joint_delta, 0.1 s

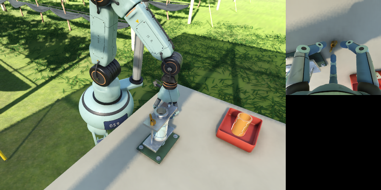R joints -35 -2 132 -10 40 -26, 251 180 42, 0 0 -100, 37 93 0, 42, tips 0 -29 147, 25 15 147, -25 15 147. Torso joints 143. Camera 705 -198 581, -70 39 -60, 49 87 0

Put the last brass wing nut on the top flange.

R504521511494469515490t500504500i496497500m505497500
